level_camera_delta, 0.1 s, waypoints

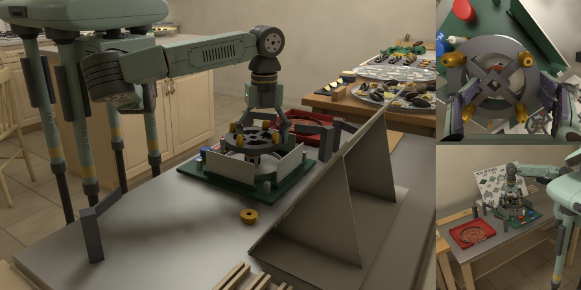R 108 349 831, 0 100 0, 99 0 14, 99. Base. Camera 445, -1 40 92, 100 2 0

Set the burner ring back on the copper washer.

R499503500500500500489 B500500500
